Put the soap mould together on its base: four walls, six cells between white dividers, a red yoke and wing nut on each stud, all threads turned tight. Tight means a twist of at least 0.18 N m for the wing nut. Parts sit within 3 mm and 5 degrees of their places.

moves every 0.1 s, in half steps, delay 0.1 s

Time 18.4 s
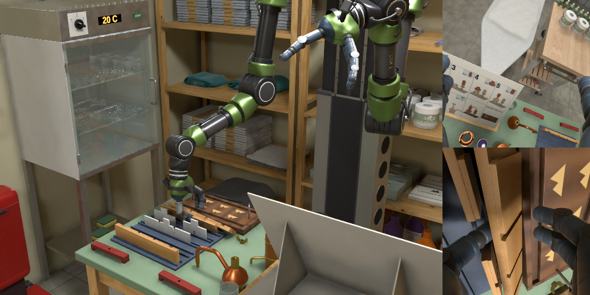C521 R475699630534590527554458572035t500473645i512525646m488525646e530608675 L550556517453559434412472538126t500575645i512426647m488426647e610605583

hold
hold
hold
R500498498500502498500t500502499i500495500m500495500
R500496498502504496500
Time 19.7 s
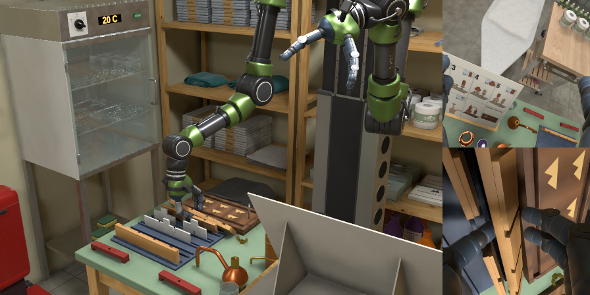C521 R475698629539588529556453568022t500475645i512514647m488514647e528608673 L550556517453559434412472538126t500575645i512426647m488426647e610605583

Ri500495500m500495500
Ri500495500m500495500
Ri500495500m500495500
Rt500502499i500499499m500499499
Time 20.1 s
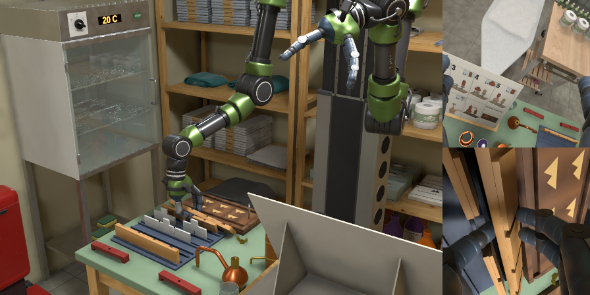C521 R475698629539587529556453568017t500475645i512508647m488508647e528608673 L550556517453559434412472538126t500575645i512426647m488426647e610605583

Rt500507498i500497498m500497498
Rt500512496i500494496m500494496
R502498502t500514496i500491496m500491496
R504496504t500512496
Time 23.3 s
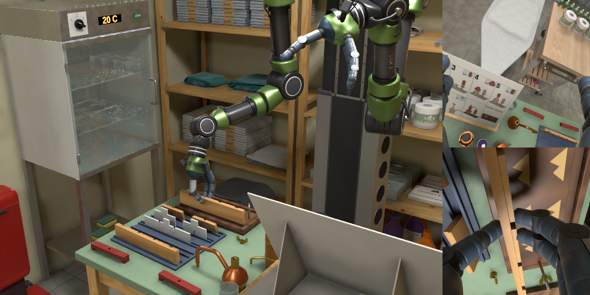C521 R484690637520598501561486578009t500479644i512505645m488506645e555608691 L550556517453559434412472538126t500575645i512426647m488426647e610605583

R500506500
R500512500498500498500
R500518500
R500518502
R502518502
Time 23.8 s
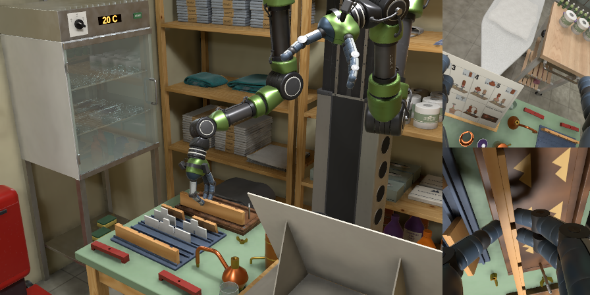C521 R484692637521598501561486578009t500479644i512505645m488506645e555608691 L550556517453559434412472538126t500575645i512426647m488426647e610605583

R502514502
R502508500
hold
hold
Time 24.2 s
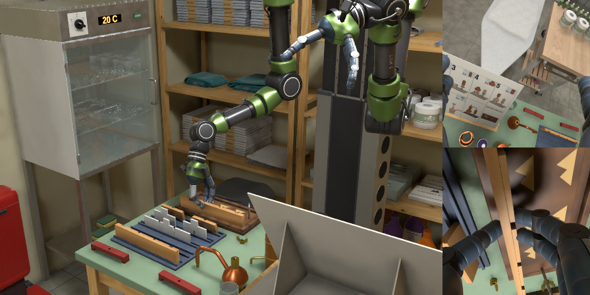C521 R484695637521598501561486578009t500479644i512505645m488506645e554609690 L550556517453559434412472538126t500575645i512426647m488426647e610605583

R500500500t500508498i500493497m500492497
Rt500503499i500498499m500497499
R498498498t500499500i500501500m500501500
R498498498t500498500i500502500m500502500
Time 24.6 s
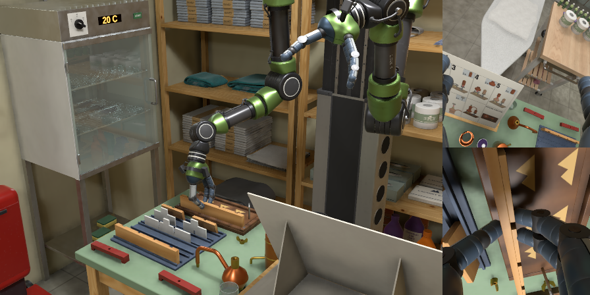C521 R484695637521598501561486578010t500478644i512505645m488506646e554609690 L550556517453559434412472538126t500575645i512426647m488426647e610605583

R496496496t500497500i500503500m500503500
R498492496t500496500i500504500m500504500
R498484498t500492501i500516501m500516501
R498474500500502502500t500494501i500516501
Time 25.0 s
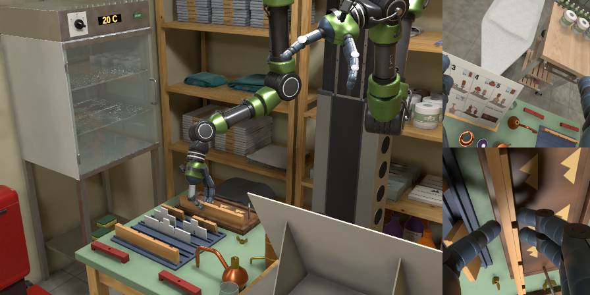C521 R483694636521598501561486578018t500475644i512509646m488510646e553609690 L550556517453559434412472538126t500575645i512426647m488426647e610605583

R494454495497502506500t500498501
R487436485492500517500t500503500m500506500
R470438461478500544500t500504500i500503500
R450452437465500569500
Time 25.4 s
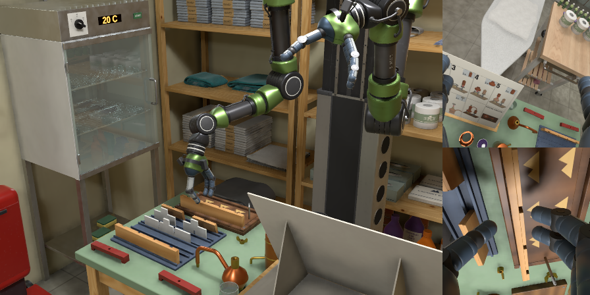C521 R481686634515599498562492578035t500472645i512524647m488524647e555608691 L550556517453559434412472538126t500575645i512426647m488426647e610605583

R437472422459502574500
R428484413460500567500
R418496408467500549500
R407502401479502530500
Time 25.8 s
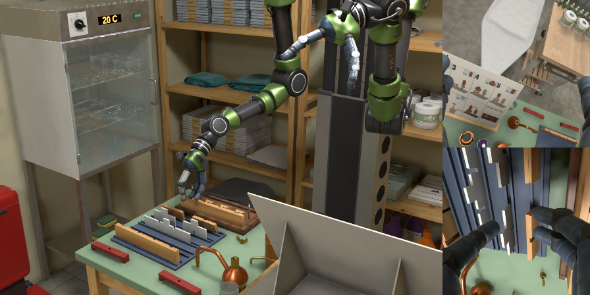C521 R470681620476594476556534575034t500474645i512525647m488525647e559607696 L551556518453559434412472538126t500575645i512426647m488426647e610605583

R407506399493500507500
R417508404507500489500
R428508415516500477500
R437510426525502470500
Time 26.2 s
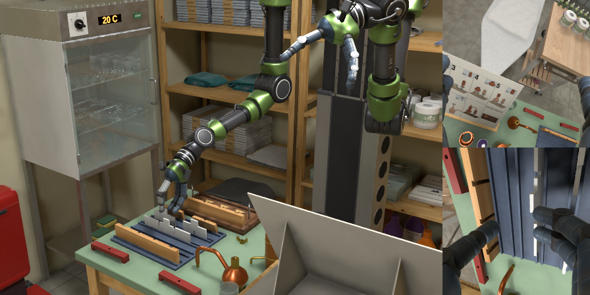C521 R454683603473592473555538574034t500474645i512525647m488525647e544609686 L550557517453559434412472538126t500575645i512426647m488426647e610605583

R440512430533502465500
R442516434542502460500
R444520438544502460500
R458522452535502469500
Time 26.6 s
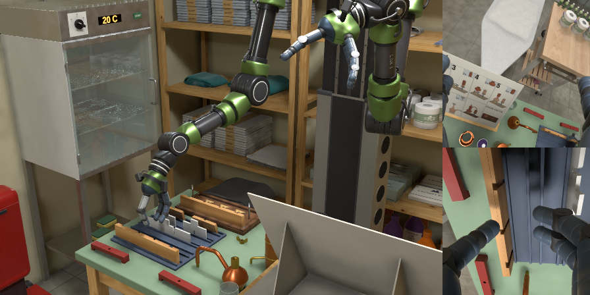C521 R445686591493599493561510579034t500474645i512525647m488525647e523606667 L550556518453559434412472538126t500575645i512426647m488426647e610605583

R473522469522502480500
R491516487
R498506496504500496500
hold
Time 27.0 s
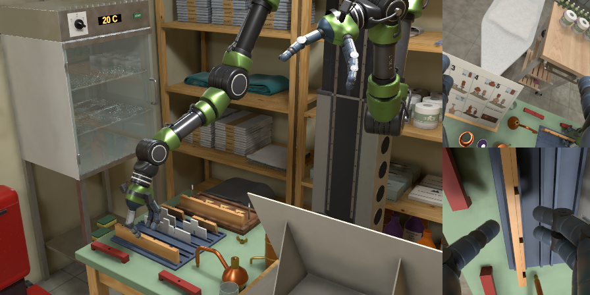C521 R440690585505600506562492578034t500474645i512525647m488525647e506595650 L550557517453559435412472538126t500575645i512426647m488426647e610605583

hold
R502498502
hold
hold
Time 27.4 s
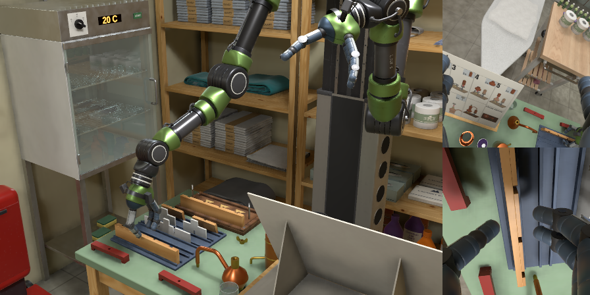C521 R440690585505600506562492578034t500474645i512525647m488525647e505595649 L550556518453559434412472538126t500575645i512426647m488426647e610605583

R502500502i500499500m500499500
R502512502t500504500i500495500m500495500
R502526502
R500534500t500504500i500495500m500495500
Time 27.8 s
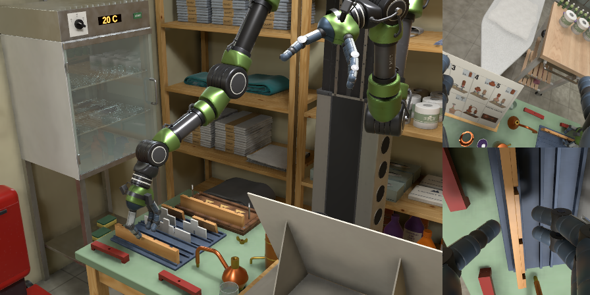C521 R440692585505600506562492578030t500476645i512523647m488523647e505594649 L550556517453559434412472538126t500575645i512426647m488426647e610605583

R500532500t500504500i500495500m500495500
R500522500t500504500i500495500m500495500
Rt500504500i500495500m500495500
Rt500504500i500495500m500495500
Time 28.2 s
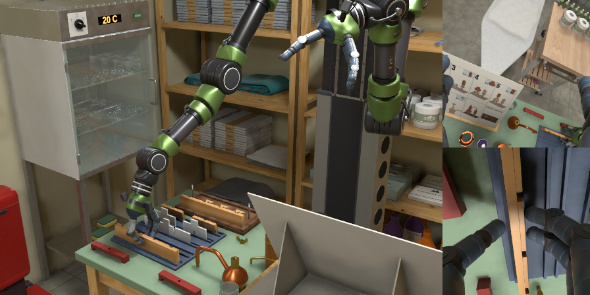C521 R440697585505600506562492578019t500481645i512517647m488517647e500589644 L550557517453559434412472538126t500575645i512426647m488426647e610605583

Rt500504500i500495500m500495500
Rt500504500i500495500m500495500
Rt500504500i500495500m500495500
Rt500503499i500498499m500497499
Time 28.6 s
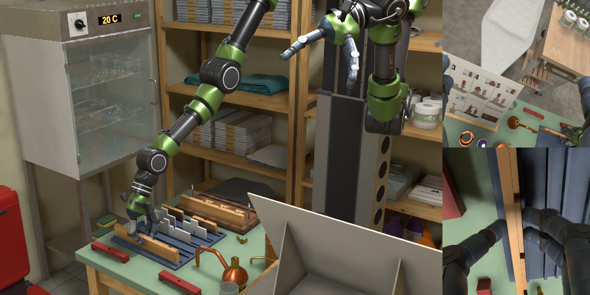C521 R440697585505600506562492578011t500484646i512513647m488512647e499589643 L550556518453559434412472538126t500575645i512426647m488426647e610605583

Rt500508496i500494497m500493497
R502494502t500514494i500490495m500489495e500496498 L502494502
R502484502t500514494i500489495m500489495e500486500 L502486502e498486498
R502472502t500514494i500488495m500488495e500476498 L502476502e500476500
R504472502e498470498 L502474502e500474502
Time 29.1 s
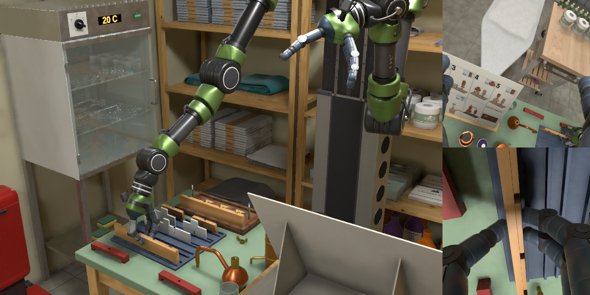C521 R440697585505600506562492578009t500486645i512512646m488512647e499589644 L550556517453559434412472538126t500575645i512426647m488426647e610604582

R504480504i500489496e496478496
Re496488496
L502498502
hold
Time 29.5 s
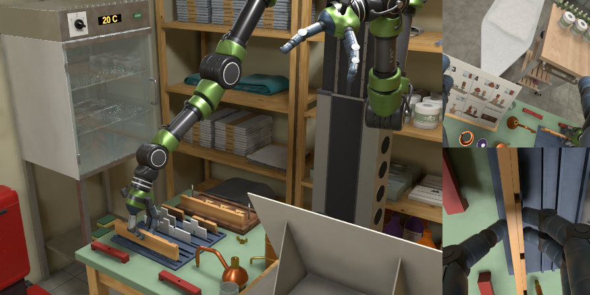C521 R440693585505600506562492578009t500486645i512512646m488511647e499585644 L550553517453559434412472538126t500575645i512426647m488426647e610601583

hold
hold
R504482502
R506466505500496502500
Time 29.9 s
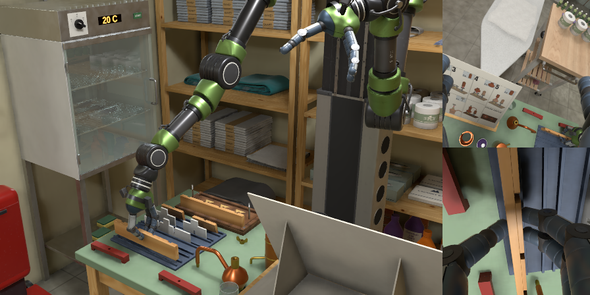C521 R440693585505600506562492578009t500486645i512512646m488511647e499585644 L550553517453559434412472538126t500575645i512426647m488426647e610601583

R513444513498484504500
R518426524495472506500
R525416530495462508500
R534416543495446514500
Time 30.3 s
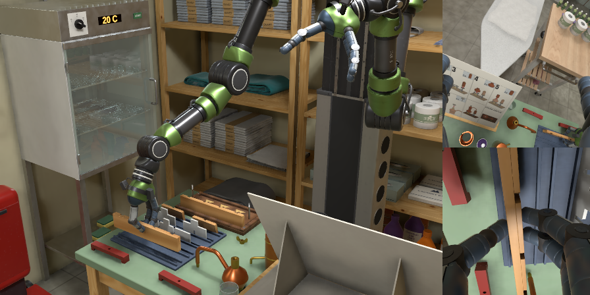C521 R441686587503600506556494583009t500486645i512512647m488511647e508593652 L550553517453559434412472538126t500575645i512426647m488426647e610601583

R545422554492428521500
R552436565493414528500
R556448570495408532500
R556462570501408532500
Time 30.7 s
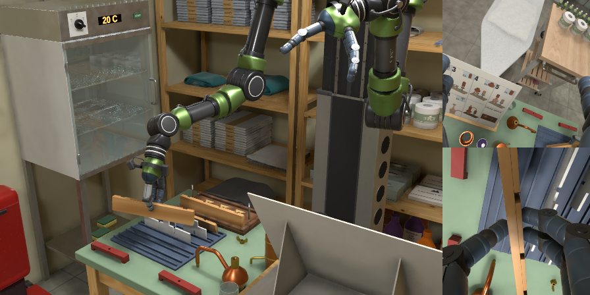C521 R447673595490600501522501598009t500486645i512512647m488511647e522602667 L550553517453559434412472538126t500575645i512426647m488426647e610601583

R556470570505408533500
R556476570511408533500
R558482572517408532500
R560486572521408528500
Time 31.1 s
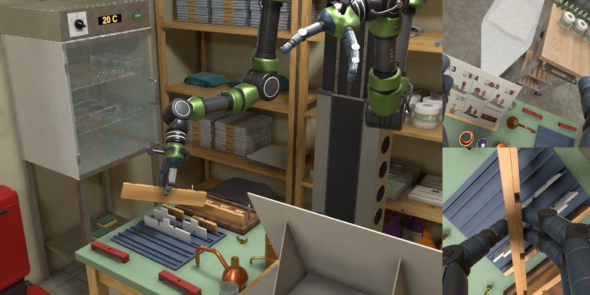C521 R456667607472596492468498595009t500486645i512512647m488511647e536605679 L550553517453559434412472538126t500575645i512426647m488426647e610601583

R559488574526408527500
R559490574528408525500
R559494574530408525500
R561500576530408525500
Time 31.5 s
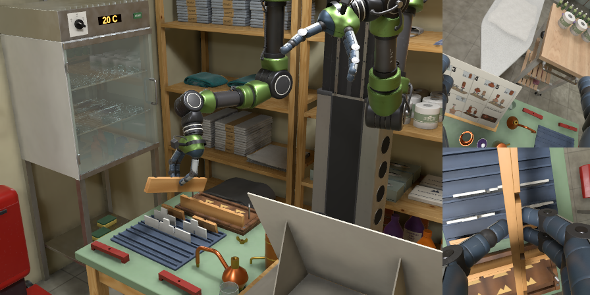C521 R466664619461591487425478563009t500486645i512512647m488511647e546606686 L550553517453559434412472538126t500575645i512426647m488426647e610601583

R561504578530408523500
R565510580530408519500
R565516578531408515500
R567524579531408507500
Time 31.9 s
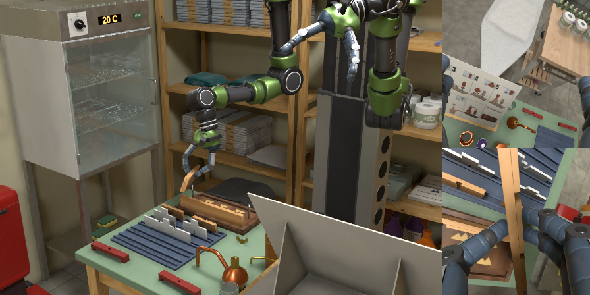C521 R476665632458588479409459511009t500486645i512512647m488511647e556604693 L550553517453559434412472538126t500575645i512426647m488426647e610601583

R569532577532408499500
R573546573533410487500
R580562570534412477500
R580584552537426473500
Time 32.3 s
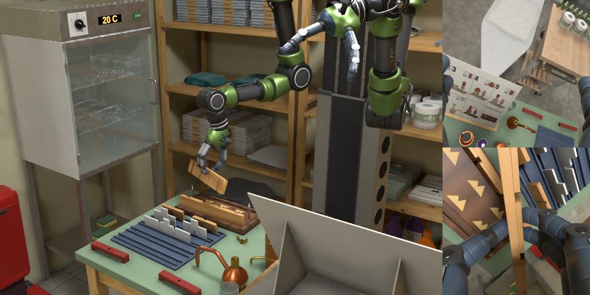C521 R488670645469592475420461455009t500486645i512512647m488511647e563602697 L550553517453559434412472538126t500575645i512426647m488426647e610601583

R577600531539444472500
R557594511534466479500
R534572499526484484500
R516542498
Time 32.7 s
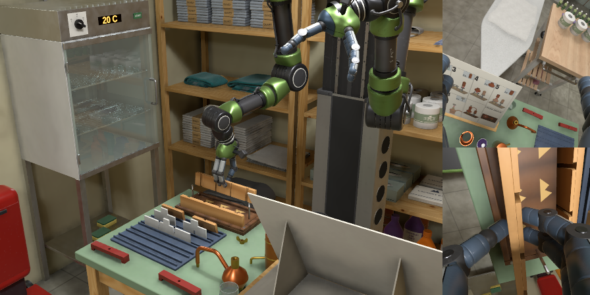C521 R501685652492599488438485423009t500486645i512512647m488511647e559603698 L550553517453559434412472538126t500575645i512426647m488426647e610601583

hold
hold
R502500502500500500500
hold
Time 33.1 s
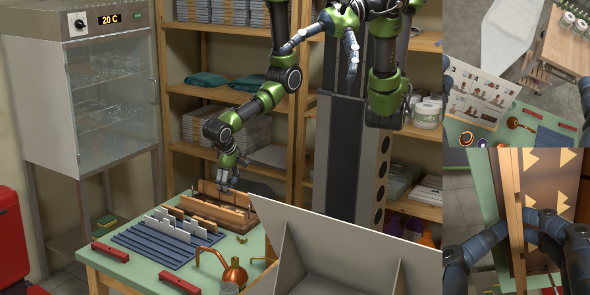C521 R503691651495600494440492421009t500486645i512512647m488511647e555604696 L550553517453559434412472538126t500575645i512426647m488426647e610601583

hold
R500498500
hold
R500500500500500498500
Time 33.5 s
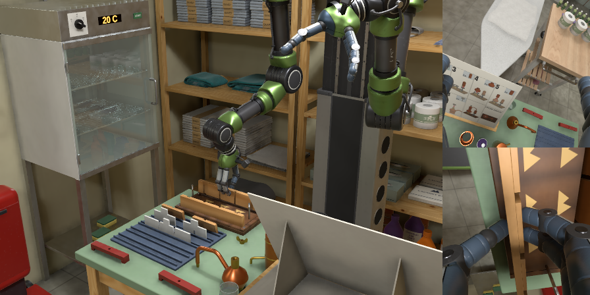C521 R503691651495600494440492421009t500486645i512512647m488511647e555604696 L550553517453559434412472538126t500575645i512426647m488426647e610601583

R500508502502498496500
R500516502503498494500
R500520502
R500518500t500513495i500488495
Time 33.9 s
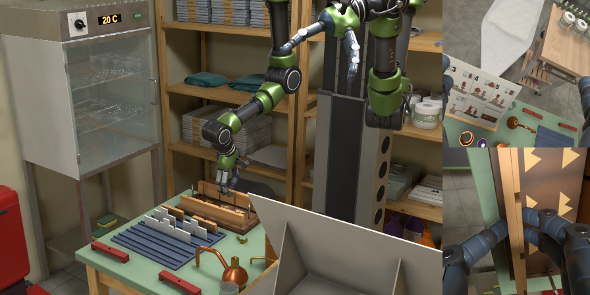C521 R503692651497600495440494420009t500486645i512512647m488511647e554604694 L550553517453559434412472538126t500575645i512426647m488426647e610601583

R502516500
R502512502
hold
hold
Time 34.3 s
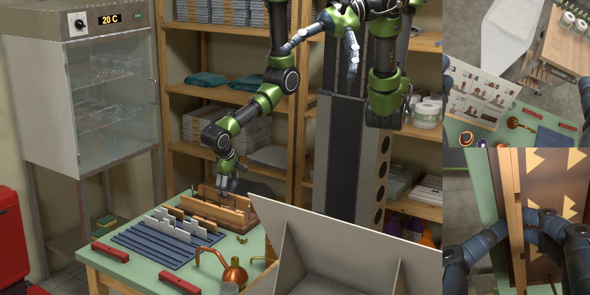C521 R503695651498600495440495420009t500486645i512512646m488511647e552605693 L550553517453559434412472538126t500575645i512426647m488426647e610601583

R502500502
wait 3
Rt500508497i500493497m500492497
R502496502t500501500i500499500m500499500
Rt500499500i500501500m500501500
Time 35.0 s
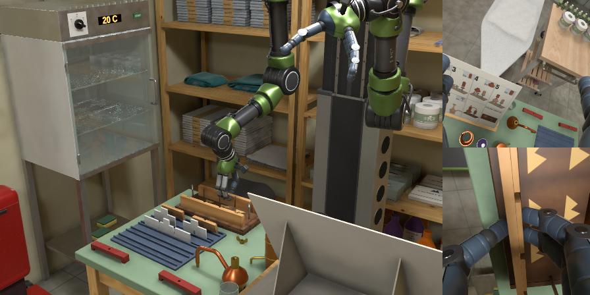C521 R503696651498600495440495420009t500485645i512512647m488512647e552605693 L550553517453559434412472538126t500575645i512426647m488426647e610601583

R502494502t500498500i500502500m500503500
R500486500t500497500i500503500m500504500
R500476500t500496500i500504500m500504500
R497458494495500506500t500498500i500504500m500504500
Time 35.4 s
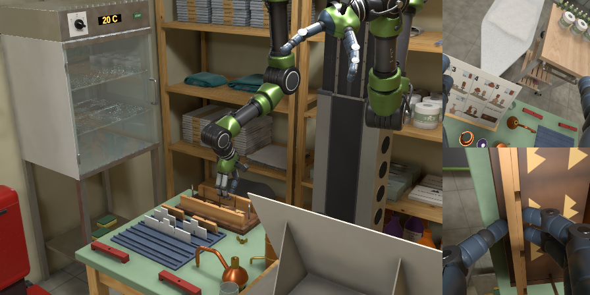C521 R503694651498600495440495420016t500482645i512515647m488515647e553605693 L550553517453559434412472538126t500575645i512426647m488426647e610601583

R490442479489500513500i500504500m500503500
R471446443473500530500
R454460407460502542500t500499500
R441478378465502535500
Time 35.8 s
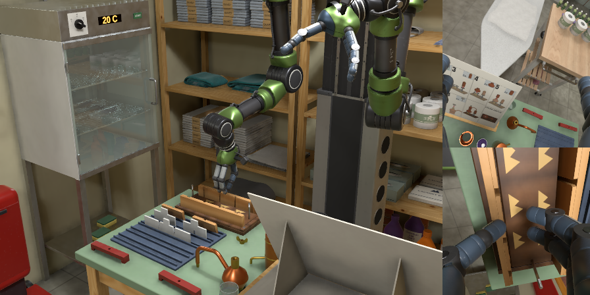C521 R500686645488598486441481421021t500481645i512519647m488518647e555604697 L550553517453559434412472538126t500575645i512426647m488426647e610601583

R434492367478504516500
R432516365501504492500
R437534376518504476500
R454540409522502476500
